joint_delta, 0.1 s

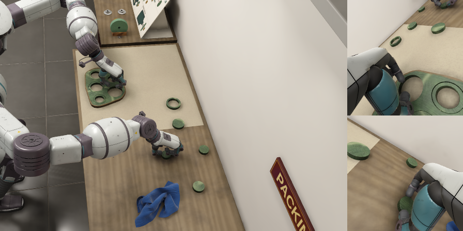R joints -22 119 47 93 77 -46 47, 855 -471 7, 0 0 -100, 99 -16 0, 20, tips 24 28 135, 26 83 135, 9 54 89. L joints 130 36 -89 122 58 -74 69, 677 -46 39, 3 -2 -100, -92 38 -4, 13, tips 24 -34 133, 26 -81 135, 9 -54 91. Torso joints 266. Base. Camera 490 -1455 1456, 23 62 -75, 97 -24 10

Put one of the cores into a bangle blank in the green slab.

R500499500501499500501485t501517493i503483494m500500496 L507462498423517514473499t500500500i499500500m500500500 B500500500
